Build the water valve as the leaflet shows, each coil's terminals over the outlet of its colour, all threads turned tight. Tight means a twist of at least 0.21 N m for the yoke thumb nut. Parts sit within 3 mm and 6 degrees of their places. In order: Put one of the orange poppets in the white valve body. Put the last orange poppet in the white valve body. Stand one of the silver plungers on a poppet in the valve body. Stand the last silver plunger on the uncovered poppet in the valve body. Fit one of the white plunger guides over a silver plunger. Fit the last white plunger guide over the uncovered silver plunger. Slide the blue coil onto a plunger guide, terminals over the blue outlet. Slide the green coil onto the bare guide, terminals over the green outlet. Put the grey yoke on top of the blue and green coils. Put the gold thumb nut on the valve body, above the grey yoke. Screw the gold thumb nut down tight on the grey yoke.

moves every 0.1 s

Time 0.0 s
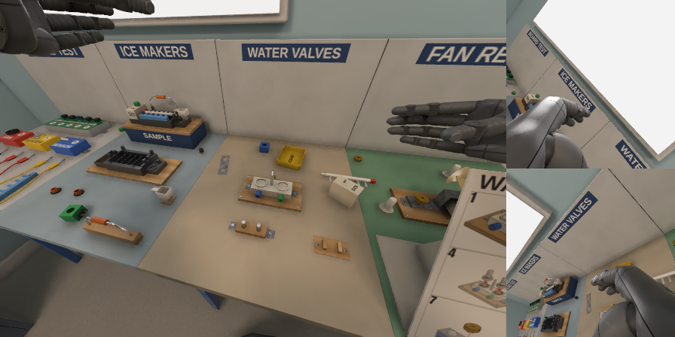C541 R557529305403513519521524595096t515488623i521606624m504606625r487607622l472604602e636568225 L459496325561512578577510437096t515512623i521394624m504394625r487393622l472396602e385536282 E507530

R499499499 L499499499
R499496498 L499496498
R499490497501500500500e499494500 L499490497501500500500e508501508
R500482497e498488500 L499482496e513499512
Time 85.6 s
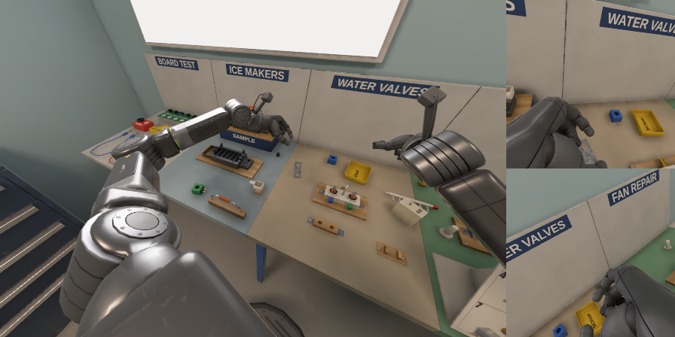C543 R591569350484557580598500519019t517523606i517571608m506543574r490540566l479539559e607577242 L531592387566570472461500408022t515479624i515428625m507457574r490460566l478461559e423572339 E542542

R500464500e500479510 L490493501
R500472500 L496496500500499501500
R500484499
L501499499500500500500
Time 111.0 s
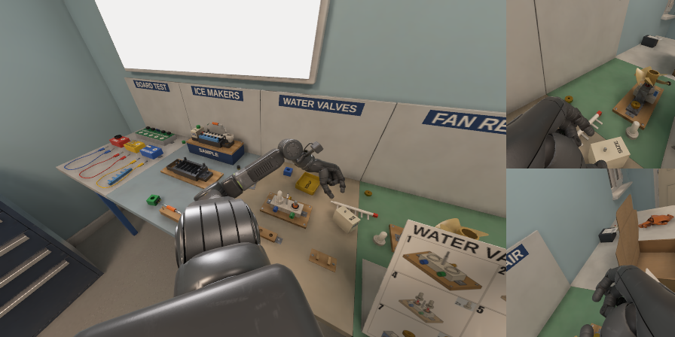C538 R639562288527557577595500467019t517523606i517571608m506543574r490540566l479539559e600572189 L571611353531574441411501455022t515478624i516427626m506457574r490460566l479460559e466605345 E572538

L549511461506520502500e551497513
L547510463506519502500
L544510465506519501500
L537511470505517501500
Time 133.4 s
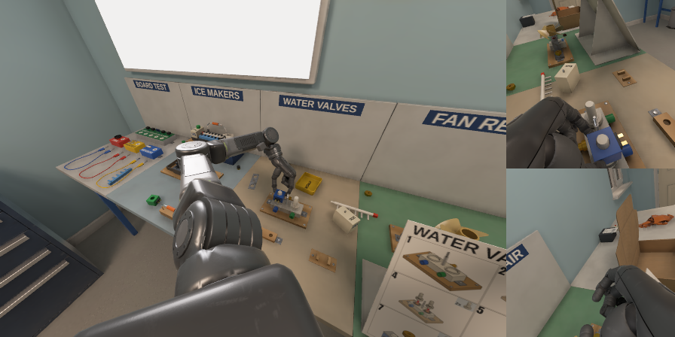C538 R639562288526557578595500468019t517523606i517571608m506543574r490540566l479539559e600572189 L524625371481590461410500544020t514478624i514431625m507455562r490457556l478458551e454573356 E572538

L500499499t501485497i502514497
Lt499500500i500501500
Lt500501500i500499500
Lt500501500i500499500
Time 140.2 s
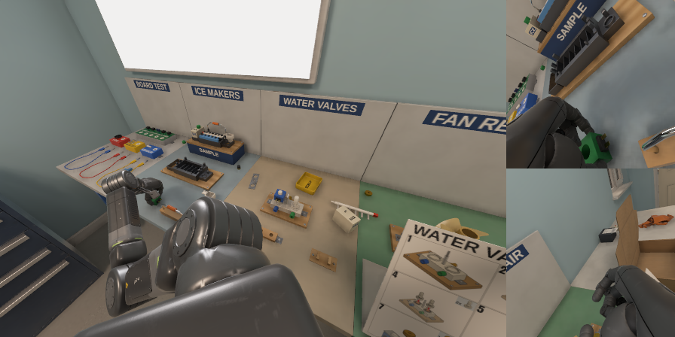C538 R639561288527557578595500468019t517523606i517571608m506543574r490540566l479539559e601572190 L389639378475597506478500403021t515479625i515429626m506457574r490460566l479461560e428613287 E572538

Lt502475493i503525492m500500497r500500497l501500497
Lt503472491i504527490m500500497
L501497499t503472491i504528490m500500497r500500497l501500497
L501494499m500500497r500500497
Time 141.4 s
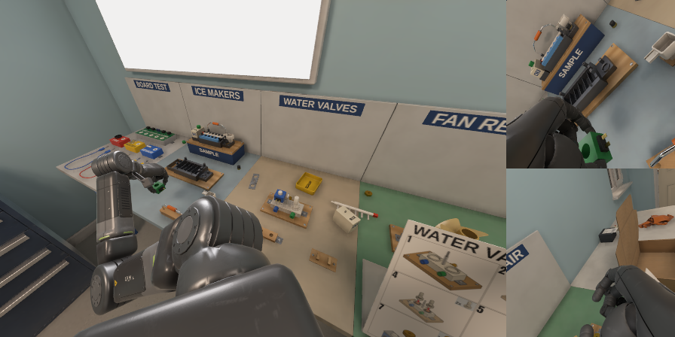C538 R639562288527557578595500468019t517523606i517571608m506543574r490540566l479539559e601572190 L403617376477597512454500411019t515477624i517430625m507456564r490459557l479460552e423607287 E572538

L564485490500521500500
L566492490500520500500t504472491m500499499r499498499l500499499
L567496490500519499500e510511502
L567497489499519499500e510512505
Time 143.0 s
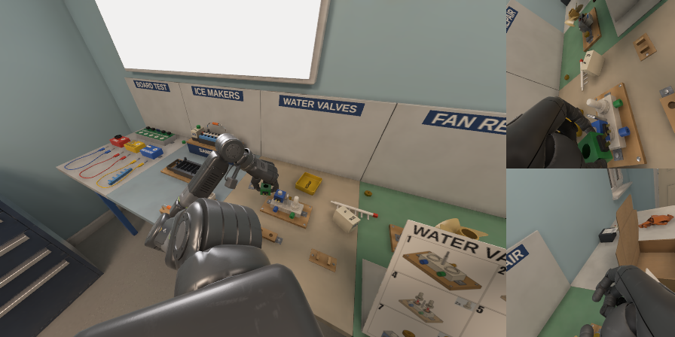C538 R639562288527557578595500468019t517523606i517571608m506543574r490540566l479539559e601572190 L508611361502597526401499511019t516477624i517430625m506455563r490457556l478459551e438610320 E572538

L555498492500522499500
L547500493500522499500
L538503495500517499500
L527506496500509499500
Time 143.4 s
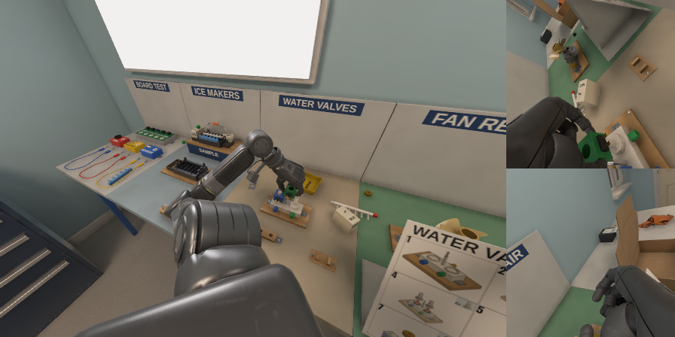C538 R639562288527557577595500468019t517523606i517571608m506543574r490540566l479539559e600572190 L531611357510597524410499544019t516477624i517430625m506455563r490457556l478459551e446604335 E572538

L516506498
L507503499
Lt505472491
hold
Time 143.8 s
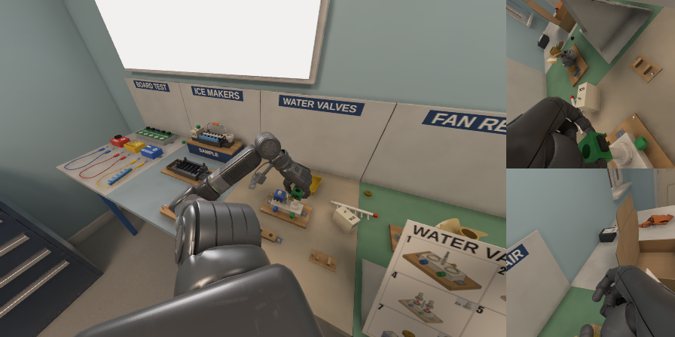C538 R639562288527557578595500468019t517523606i517571608m506543574r490540566l479539559e600572190 L536613357511597523411499546019t516477624i517430625m506455563r490457556l478459551e448604337 E572538

hold
hold
hold
L499499499
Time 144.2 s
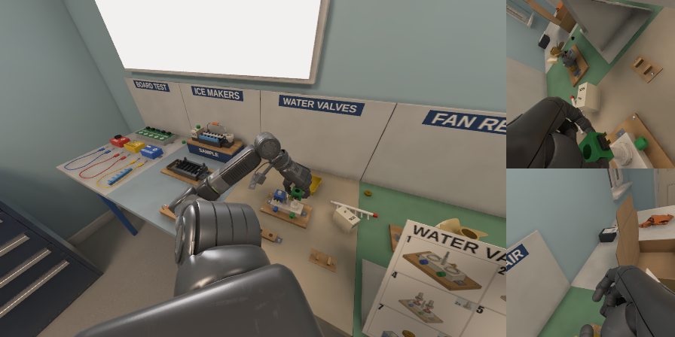C538 R639562288527557578595500468019t517523606i517571608m506543574r490540566l479539559e600572189 L536613357512597523411500545019t519477624i517430625m506455563r490457556l478459551e448604337 E572538

hold
Lt501472491
hold
hold
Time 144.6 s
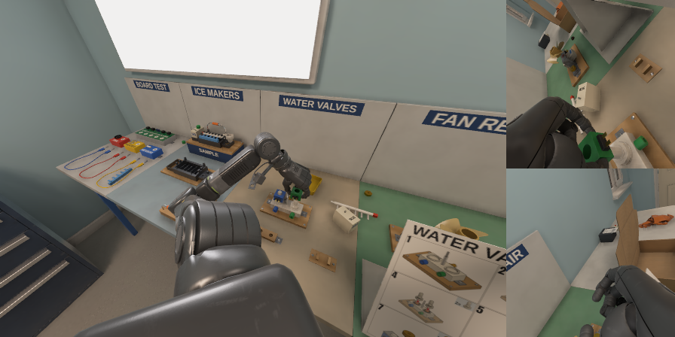C538 R639562288527557578595500468019t517523606i517571608m506543574r490540566l479539559e600572190 L535614357512597523411500545019t518477624i517430625m506455563r490457556l478459551e448604337 E572538

L500499498502502500500
L501500499504504499500
L501501499
L500501499
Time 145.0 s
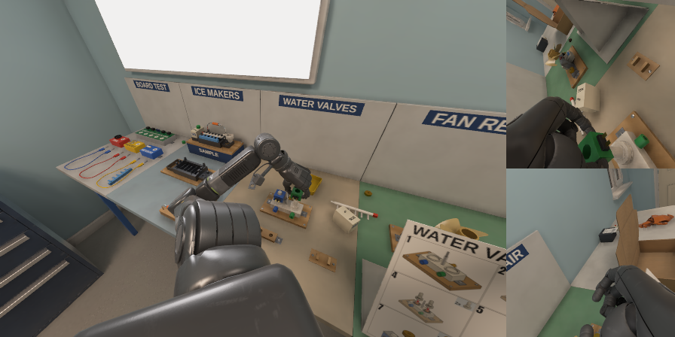C538 R639562288527557578595500468019t517523606i517571608m506543574r490540566l479539559e600572190 L536614357513596526412499548019t518477624i517430625m506455563r490457556l478459551e447604336 E572538

L500503499
L500507499
L500510499
L500511499
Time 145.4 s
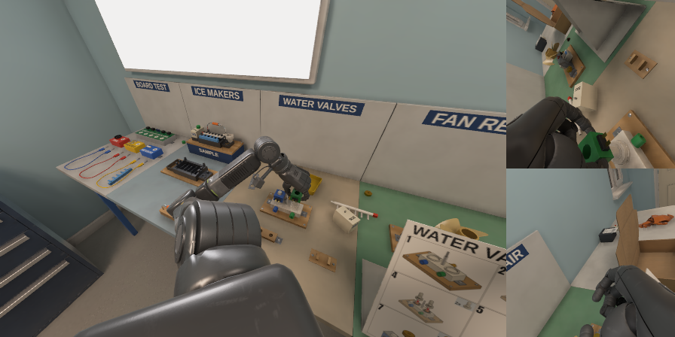C538 R639562288527557578595500468019t517523606i517571608m506543574r490540566l479539559e600572190 L535617357513596526413499549019t518477624i517430625m506455563r490457556l478459551e447605335 E572538

L500511499
L500511499
L500510499
L500509499
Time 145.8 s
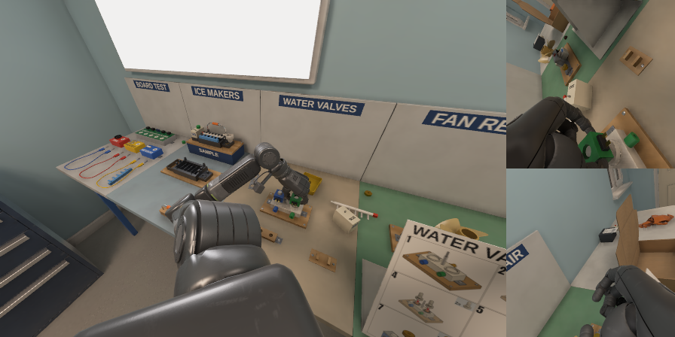C538 R639562288527557578595500468019t517523606i517571608m506543574r490540566l479539559e600572190 L536622357513596526413499548019t518477624i517430625m506455563r490457556l478459551e446607332 E572538

L500506499
L500503499
L500501499
hold
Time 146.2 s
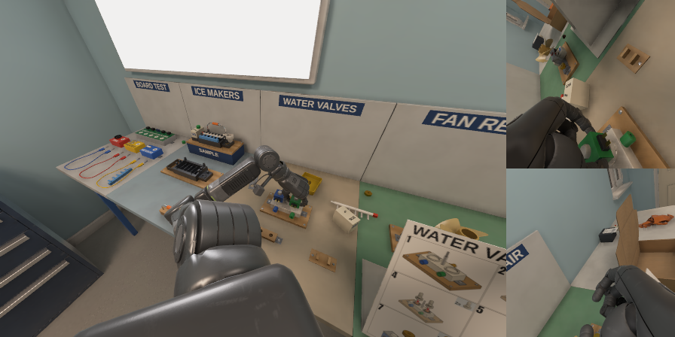C538 R639562288527557578595500468019t517523606i517571608m506543574r490540566l479539559e600572190 L535625357513596526413499549019t518477624i517430625m506455563r490457556l478459551e445608331 E572538

hold
hold
Lt500485497i500514497
Lt501500500i500501500
Lt500501500i500499500
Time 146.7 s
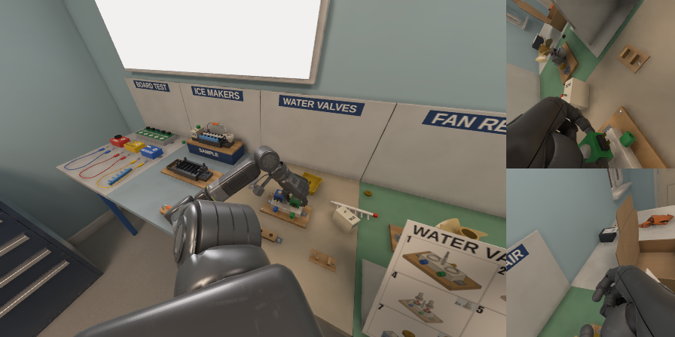C538 R639562288527557578595500468019t517523606i517571608m506543574r490540566l479539559e600572190 L535625357513596526413499548021t517478624i516429626m506455563r490457556l478459551e445608331 E572538

Lt500501500i501499500
Lt500501500i501498500
Lt500502500i501498500
Lt500503500i500497500
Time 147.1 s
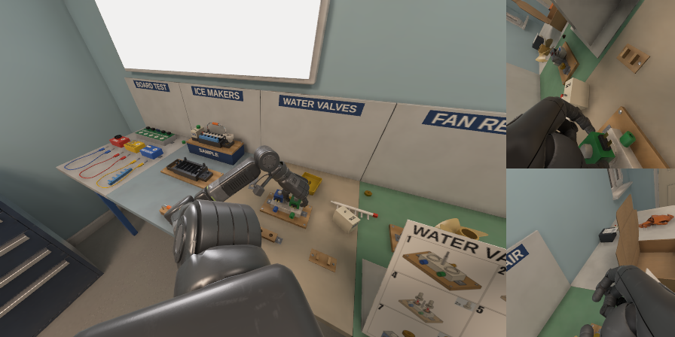C538 R639562288527557578595500468019t517523606i517571608m506543574r490540566l479539559e600572190 L535625357513596526413499548024t518480624i518427626m506455563r490457556l478459551e445608331 E572538

Li500499500m500500501
Lt499502500i499499500m500501505r500501502l500501501
Lt498501500i498499500m500502507r500502506l501502505
L500497498m500502508r500502505l500501504
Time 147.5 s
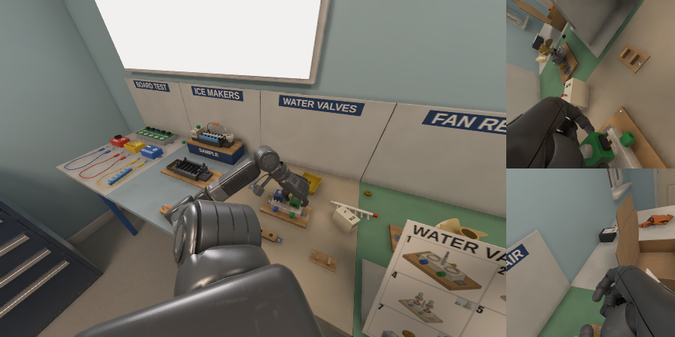C538 R639562288527557578595500468019t517523606i517571608m506543574r490540566l479539559e600572190 L535624357513596526413499548027t517482624i516425626m506457568r490459559l478460554e445608331 E572538

L500494498t498500500m500500506r500503505l501501506
L500489498r500502503
L499484497m500499502r500501503l501501504
L495477501l500500502
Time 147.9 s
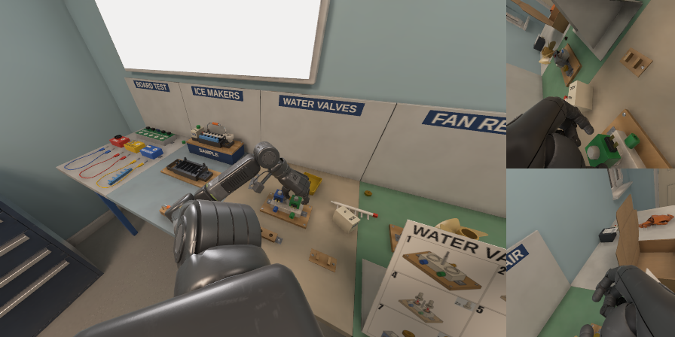C538 R639562288527557578595500468019t517523606i517571608m506543574r490540566l479539559e600572190 L535621357513596526413499548027t515483624i516425626m506456573r490461563l479461558e446607333 E572538

L489470510498498501500m500500501r500499502
L478469522495495502500i499500500m500500501
L467473533494494503500
L460482540493494503500r500500501
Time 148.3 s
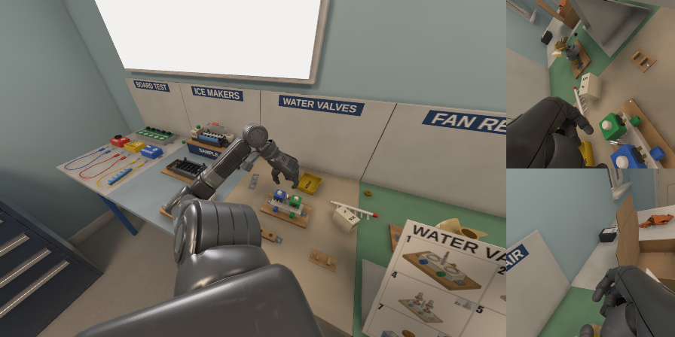C538 R639562288526557578595500468019t517523606i517571608m506543574r490540566l479539559e600572190 L526609365510597522410500544027t515483624i515424626m506456574r490460565l478461559e445603336 E572538

L457490543494494502500
L455497545494493502500
L455500545494493503500e489482506
L456504544494494503500e489478508
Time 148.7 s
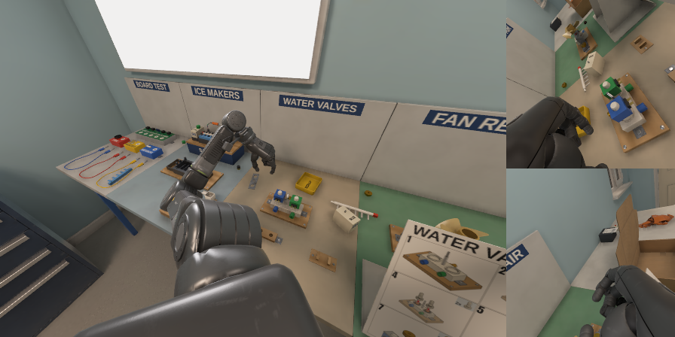C538 R639562288526557578595500468019t517523606i517571608m506543574r490540566l479539559e600572189 L506607386505599512406501534027t515483624i515424626m506456574r490460566l478461559e443598338 E572538

L458512544494494503500
L463524538494493503500
L471536530495493503500
L480541520496495503500
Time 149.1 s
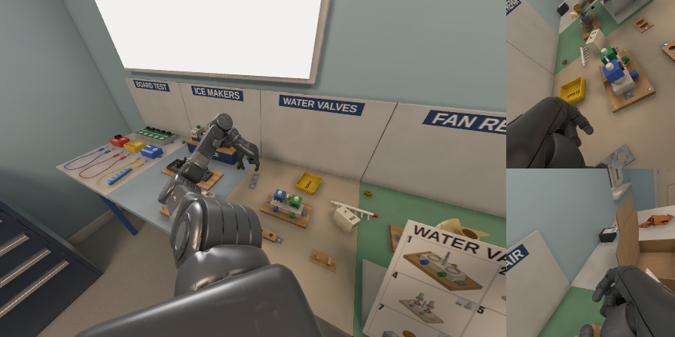C538 R639562288527557578595500468019t517523606i517571608m506543574r490540566l479539559e601572189 L492616399503600503404502526027t515483624i515424626m506456574r490460566l478461559e442594340 E572538

L487540513497496503500
L492534508498497502500
L496526504
L499517501
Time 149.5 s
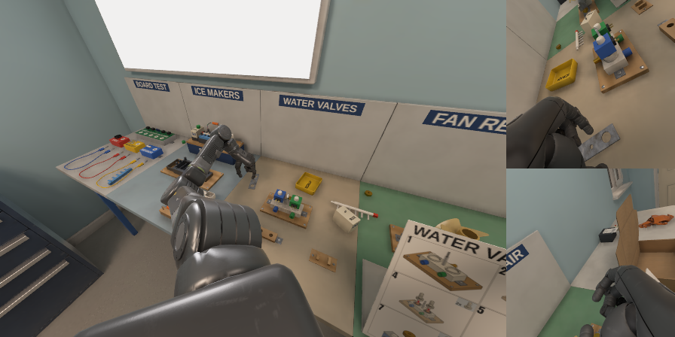C538 R639562288527557578595500468019t517523606i517571608m506543574r490540566l479539559e601572189 L488632403500600500402500522027t515483624i515424626m506456574r490460566l478461559e444595340 E572538

L500507499
hold
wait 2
Lt500501500i500498500
Lt500507501i500491501
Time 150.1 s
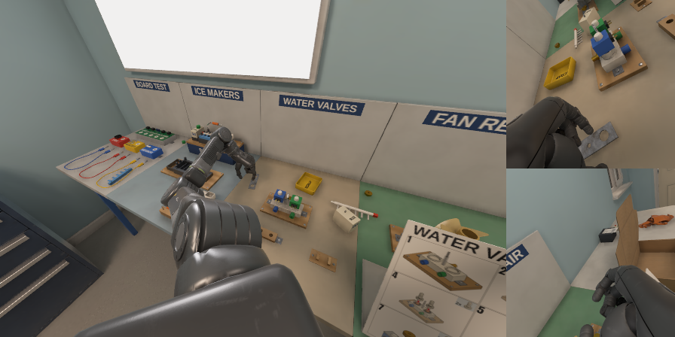C538 R639562288527557578595500468019t517523606i517571608m506543574r490540566l479539559e601572189 L488633403500600500402500522028t515483624i515424626m506456574r490460566l478461559e444596340 E572538

Lt500517501i500481501
Lt500525499i500475498
Lt500523498i501480497
hold
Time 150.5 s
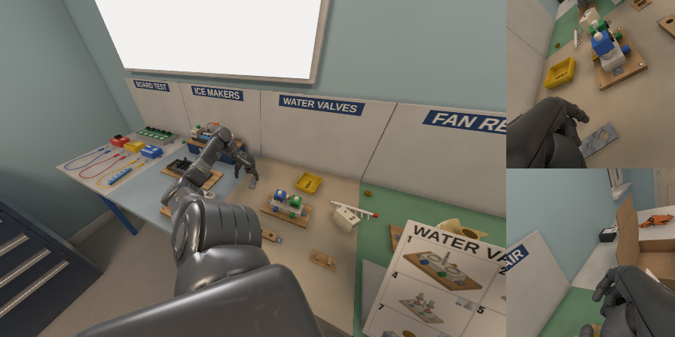C538 R639562288527557578595500468019t517523606i517571608m506543574r490540566l479539559e601572189 L488633403500600500402500522064t515506625i515399625m506456574r490460566l478461559e444596340 E572538

hold
hold
Li500499500
hold
Lt500495501i499505501
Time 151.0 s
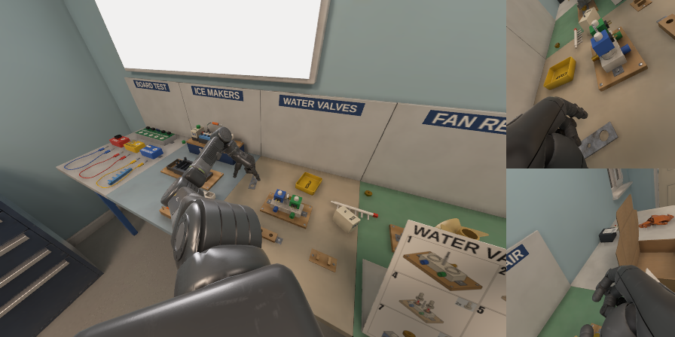C538 R639562288527557578595500468019t517523606i517571608m506543574r490540566l479539559e601572189 L488633403500600500402500522072t515512623i516394624m506456574r490460566l478461559e444596340 E572538

L501499500t500489502i499512502
L502500500t500485501i500512501
L503501500t500487497i500508499
L503501500t500490493i500503498
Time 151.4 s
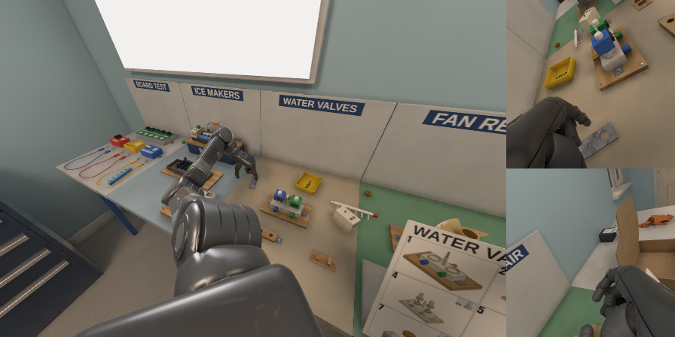C538 R639562288527557578595500468019t517523606i517571608m506543574r490540566l479539559e601572189 L489634403500600500402500522049t515497624i515409626m506456574r490460566l478461559e444596340 E572538

L503500500t500490486i500506491
Lt501490485i501511483
L502500499t500495491i501511484
L503501499t500495494i500504491
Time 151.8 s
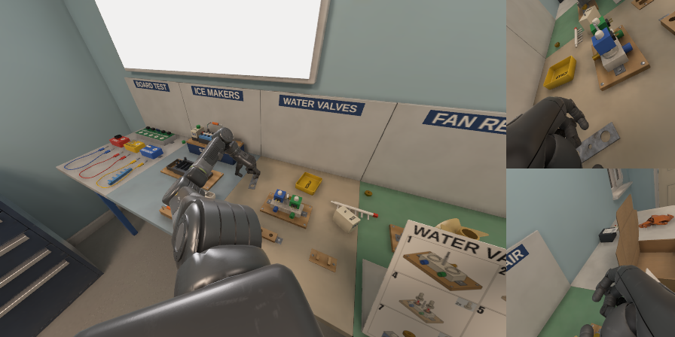C538 R639562288527557578595500468019t517523606i517571608m506543574r490540566l479539559e601572189 L489634403500600500402500522031t516485609i516421611m506456574r490460566l478461559e444596340 E572538

L503501500i500503497
L503500500t500498500i500501500
L503500500t500500499i500499499
L503500500t500499499i500501499
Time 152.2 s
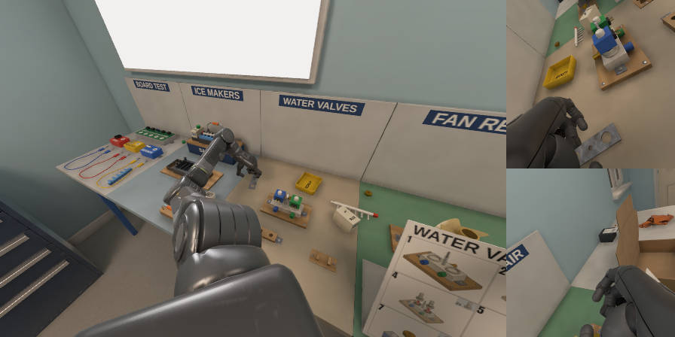C538 R639562288527557578595500468019t517523606i517571608m506543574r490540566l479539559e601572189 L491635404500600500402500522028t516483607i516423608m506456574r490460566l478461559e445596341 E572538

L502500500t500499499
L502500499
L503501499
L503501500
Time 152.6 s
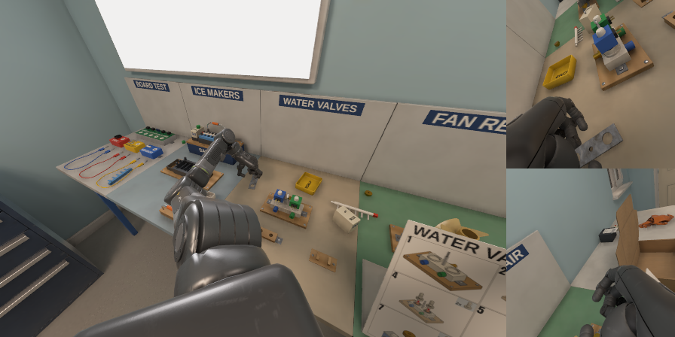C538 R639562288527557578595500468019t517523606i517571608m506543574r490540566l479539559e601572189 L492636404500600500402500522027t516482606i516424607m506456574r490460566l478461559e446597341 E572538

L503500500
L503500500
L506506502
L511514506
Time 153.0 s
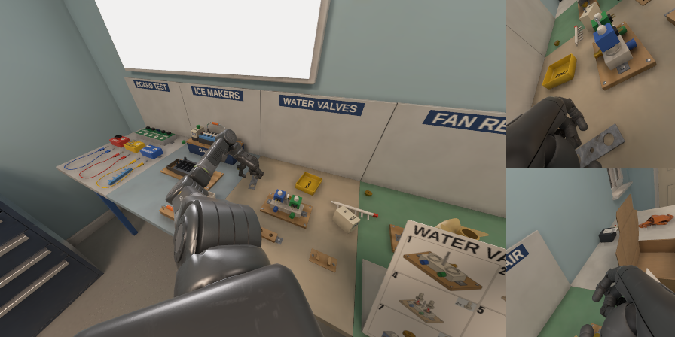C538 R639562288527557578595500468019t517523606i517571608m506543574r490540566l479539559e601572189 L493637405500600500402500522027t516482606i516424607m506456574r490460566l478461559e447597342 E572538

L511518507
L507518507
L503514505
L501510504
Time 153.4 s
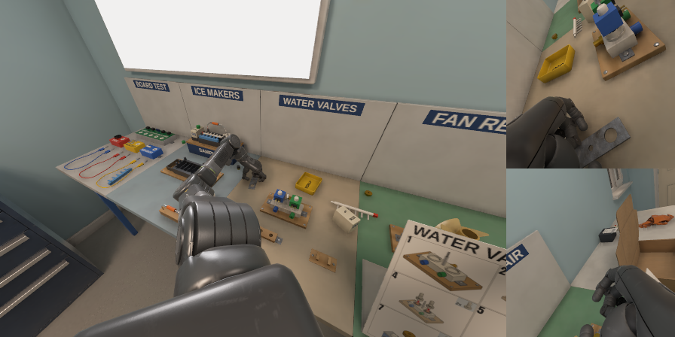C538 R639562288527557577595500468019t517523606i517571608m506543574r490540566l479539559e600572189 L496645408500600500402500522027t516482606i516424607m506456574r490460566l478461559e451597344 E572538

L501505502
L500502500
Li500500501
hold
L500501499500500500500
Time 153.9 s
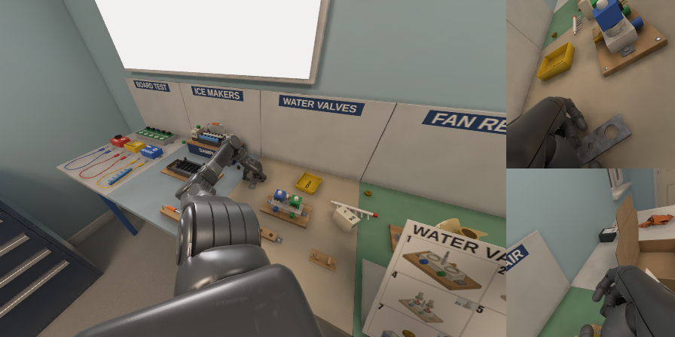C538 R639562288527557578595500468019t517523606i517571608m506543574r490540566l479539559e601572190 L496646409500600500402500522026t516482606i516425607m506456574r490460566l478461559e452597345 E572538

Lt500496500i500503501
Lt501495500i500504501
Li500504501
Li501504501
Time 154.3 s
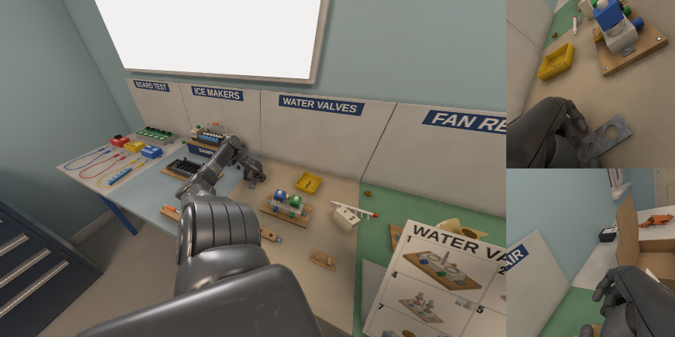C538 R639562288527557578595500468019t517523606i517571608m506543574r490540566l479539559e600572190 L497646409500600500403500522020t517477606i517429607m506456574r490460566l478461559e452597345 E572538

Li500504501
Li500504500
Lt500497500i500504500
Lt500496500i500504501
Li500504501
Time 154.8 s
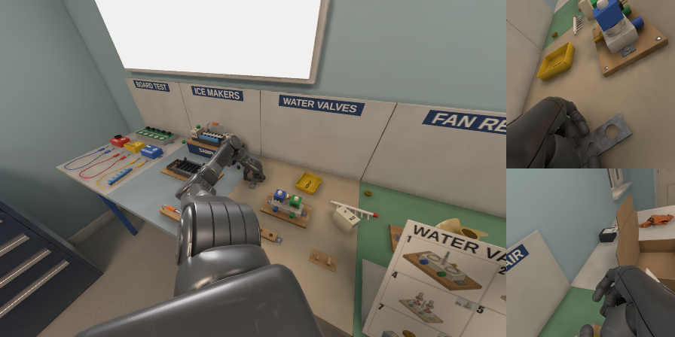C538 R639562288527557578595500468019t517523606i517571608m506543574r490540566l479539559e601572189 L497646409500600500402500522016t517476606i517433607m506456574r490460566l478461559e452597345 E572538

Lt500499500i500502500
L499502499t501496498i501504498m500500498r500499498l501500498
Lm500500497r500500497
Lt500494498i501507498m500500497l501500497
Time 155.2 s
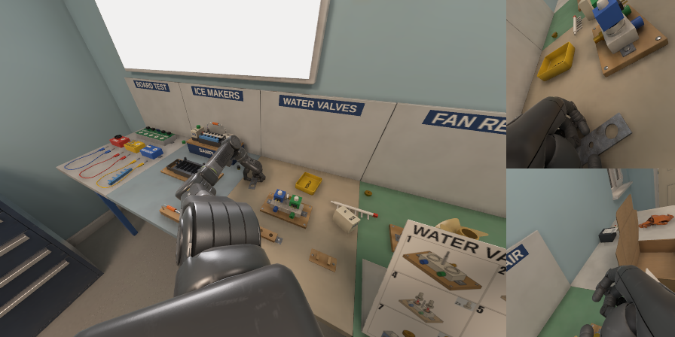C538 R639562288527557578595500468019t517523606i517571608m506543574r490540566l479539559e601572190 L496646409500600500403500522016t518475606i518432607m506456572r490460564l479461558e452597345 E572538

L499499498t500494498m500500497r500500497
L499497498t500493498i501508498m500500497r500500497l500500498
L500493498t500492497i501509497m500500497l500500498
L500489499m500500497r500500497l500500498
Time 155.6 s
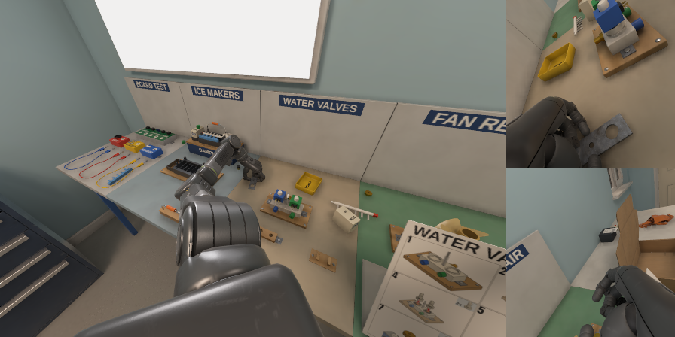C538 R639562288527557578595500468019t517523606i517571608m506543574r490540566l479539559e601572189 L496645409500600500402500522016t517475607i517433608m506456568r490460561l479461555e452597344 E572538

L500485499t500491497i502510496m500500497l501499498e496493503
L502482497500497500500
L506473491500488500500m500500497r500499498l500499498
L511464484500479500500
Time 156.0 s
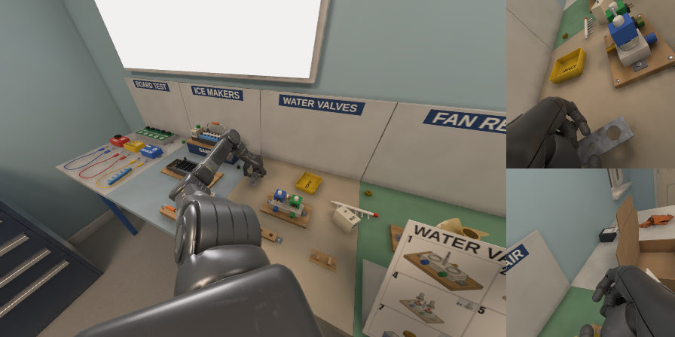C538 R639561288527557578595500468019t517523606i517571608m506543574r490540566l479539559e600572189 L498636407500600500401500511016t517475607i518433608m506456565r490460558l479459553e448596343 E572538

L515461477500473500500
L520463471500469499500t500491496m500499498r500499499l500499499
L524469466500468499500
L528476462499468500500
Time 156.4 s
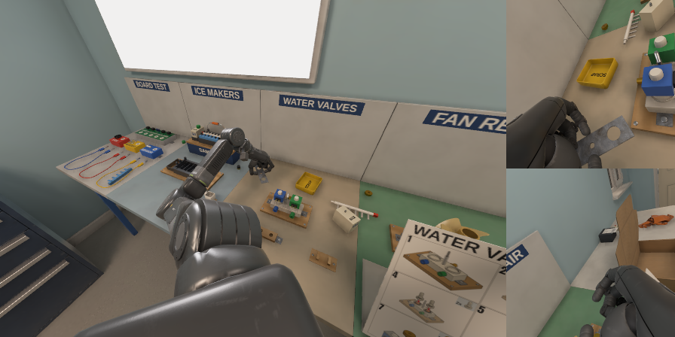C538 R639561288527557578595500468019t517523606i517571608m506543574r490540566l479539559e601572189 L505623397500600501404500473016t517475607i518433608m506455563r490459557l478459552e441602333 E572538

L531484458499468500500r499499499
L533489455499468500500
L533491454499468499500
L532492457500468499500
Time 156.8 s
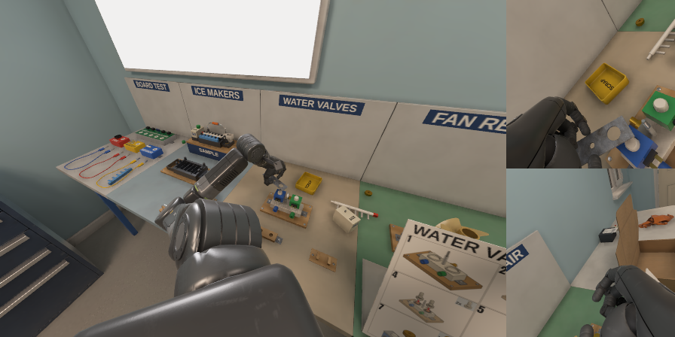C538 R639561288527557578595500468019t517523606i517571608m506543574r490540566l479539559e601572190 L519618377500600500429500429016t517475607i518433608m506455562r490458556l478458551e441606328 E572538

L528494462500468499500
L523497469499473499500
L517502477499484500500
L512506484
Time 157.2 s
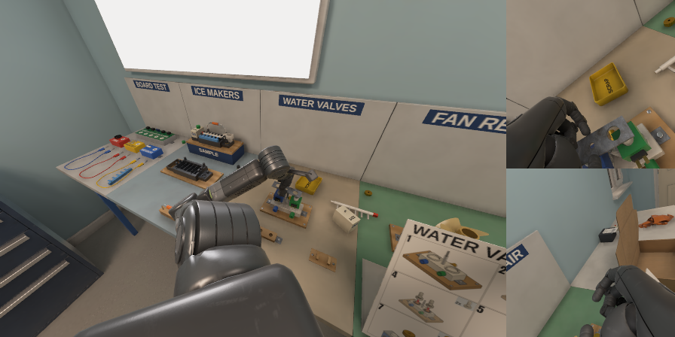C538 R639561288527557577595500468019t517523606i517571608m506543574r490540566l479539559e600572190 L528618365500600500455500411016t517475607i518433608m506455562r490458556l478458551e448607334 E572538

L505504491
hold
hold
hold
hold
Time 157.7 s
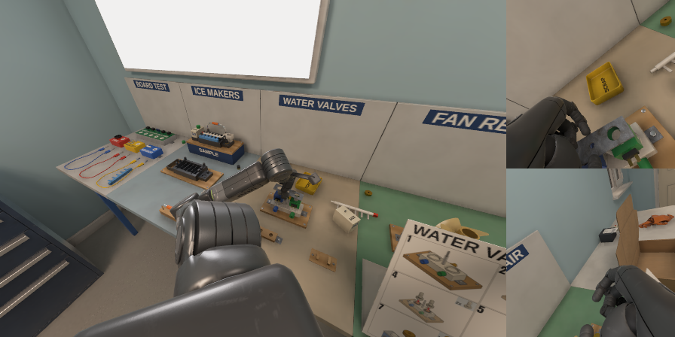C538 R639561288527557578595500468019t517523606i517571608m506543574r490540566l479539559e600572190 L529619364500600500454500411016t517475607i518433608m506455562r490458556l478458551e448608334 E572538

L501500500499500497500
L501500501497500494500
L500500501496500493500
L499500500496500494500
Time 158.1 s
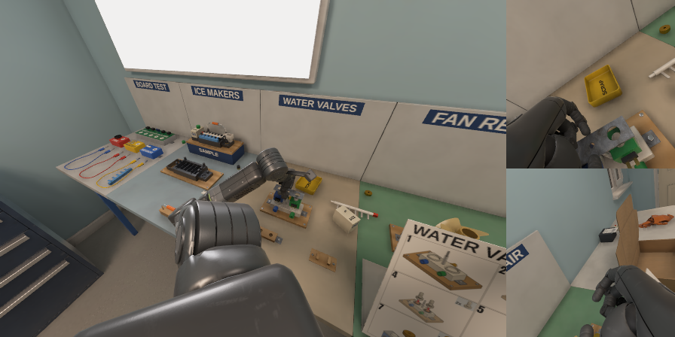C538 R639561288527557578595500468019t517523606i517571608m506543574r490540566l479539559e600572190 L529619364508600495454499411016t517475607i518433608m506455562r490458556l478458551e448610331 E572538

L499502500498500496500
L500502500
L501503499
L501504499
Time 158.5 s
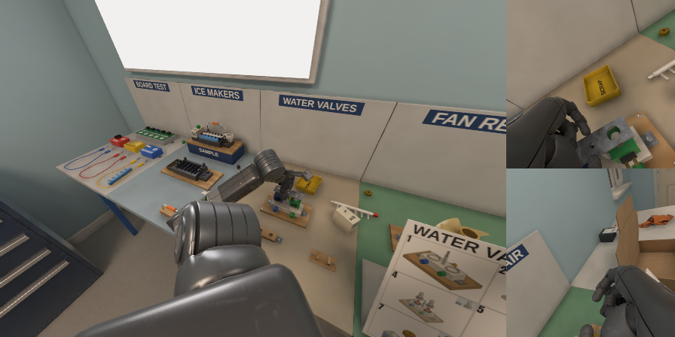C538 R639561288527557578595500468019t517523606i517571608m506543574r490540566l479539559e600572190 L529621364510599494454499411016t517475607i518433608m506455562r490458556l478458551e447612328 E572538

L500505499
L500505499
L500505499
L500505499
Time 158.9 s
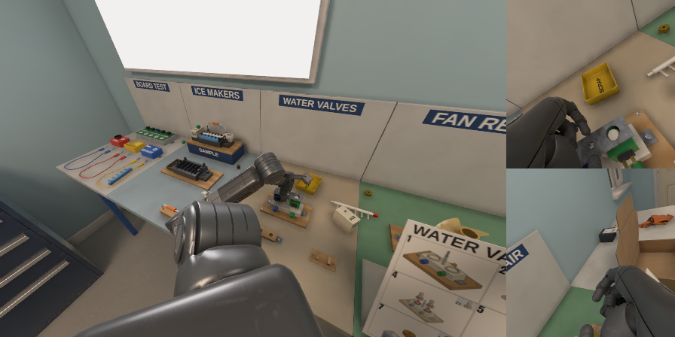C538 R639561288527557578595500468019t517523606i517571608m506543574r490540566l479539559e600572190 L529624364510599494454499411016t517475607i518433608m506455562r490458556l478458551e446613327 E572538

L500504499
L500503499
hold
hold
Lt501493497i501507497r500499499
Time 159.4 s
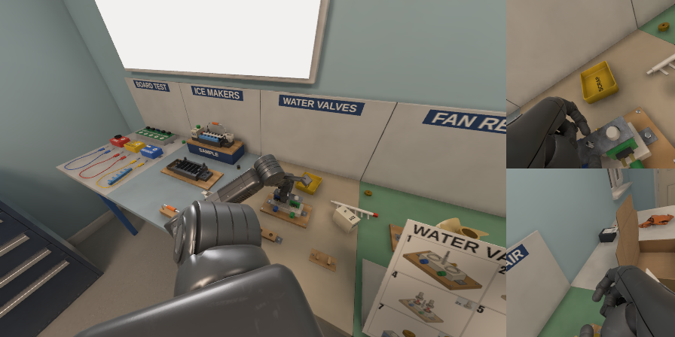C538 R639561288527557578595500468019t517523606i517571608m506543574r490540566l479539559e600572190 L529625364510599494454500411016t517475607i518433608m506455562r490458556l478458551e446613326 E572538

Lt500498499i500503499r500499500
Lt500501500i500499500r500501500
Lt500502500r500501500
Lt500503500i500497500
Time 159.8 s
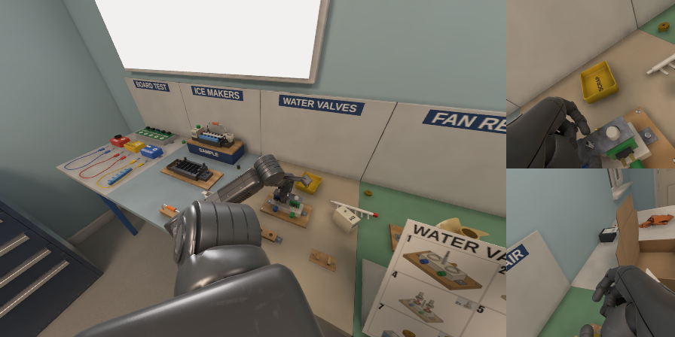C538 R639561288527557578595500468019t517523606i517571608m506543574r490540566l479539559e600572190 L529625364510599494454499411018t517476607i518432608m506455562r490459556l478458551e446613325 E572538

Lt499504500i499495500m500501502r500500502l500501501
Lt499505500i499493500m500501506r500501504l501502503
Lt499504499r500501503l501503504
Lm500500506r500501506l501501505
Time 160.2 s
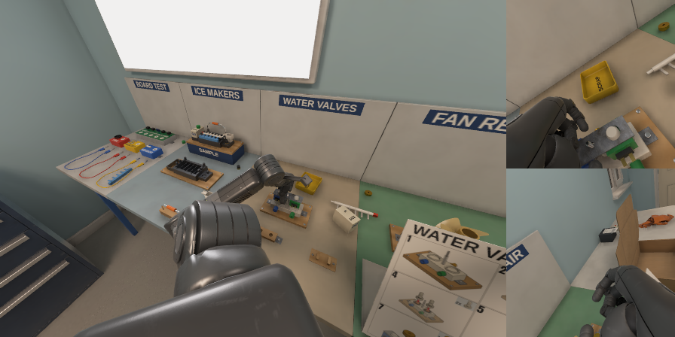C538 R639561288527557578595500468019t517523606i517571608m506543574r490540566l479539559e600572190 L529625364510599494454499411026t516482607i517425608m506456568r490460560l479461555e446613325 E572538

Lm500500506
Lm500500505r500500504l500500503
L500496499r500500502
L500492499m500500502r500500502l500500502
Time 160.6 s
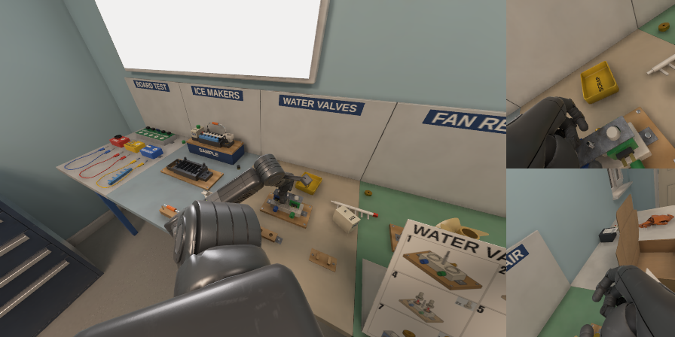C538 R639561288527557578595500468019t517523606i517571608m506543574r490540566l479539559e600572190 L529625364510599494454499411027t516482606i517425608m506456573r490460564l479461558e446613326 E572538

L500485500
L503482500500501500500
L519487501501503501500
L539496502501506501500
